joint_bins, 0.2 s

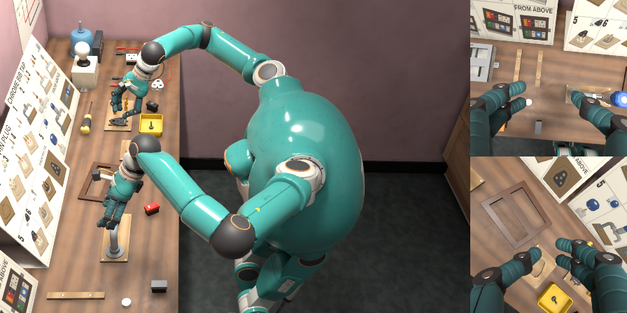R joints 77 73 -46 116 -104 87 -82, 514 -241 240, 43 4 -90, 70 -64 30, 17, tips 0 -17 145, 12 17 147, -12 16 146. L joints 103 81 -69 112 -93 82 -31, 517 258 298, 43 1 -90, 3 -100 0, 56, tips 0 37 145, 12 -35 146, -12 -36 146. Torso joints 467. Base. Camera 362 1263 1381, -11 -74 -66, -99 8 8

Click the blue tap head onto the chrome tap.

done
